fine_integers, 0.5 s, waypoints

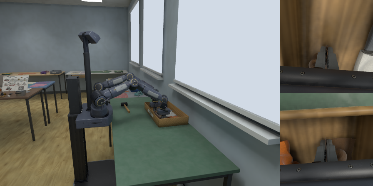R 647 -164 25, 0 0 -100, -100 -6 0, 3. L 633 71 25, 0 1 -100, 100 6 0, 4. Base. Camera 139 -1586 688, 19 95 -25, 98 -19 0
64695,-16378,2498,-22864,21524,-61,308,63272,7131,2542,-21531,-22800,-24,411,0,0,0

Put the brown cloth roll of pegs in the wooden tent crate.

64176,-16380,2576,-22699,21372,-305,0,62660,7135,2578,-21587,-23056,-333,0,-20,7,0
